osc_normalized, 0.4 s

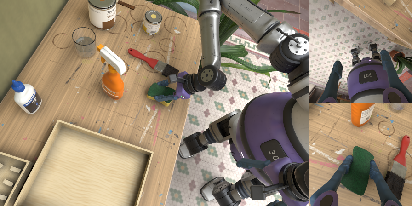R 383 -391 32, 50 -38 -78, -61 -79 0, 41. L 376 -9 243, 0 0 -100, 0 -100 0, 100. Camera 694 -155 751, -34 -26 -91, -86 47 19

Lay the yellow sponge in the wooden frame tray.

[0.254, 0.151, 0.388, 0.000, 0.000, 0.000, 0.22, 0.000, 0.001, 0.000, 0.000, 0.000, 0.000, -1.00]
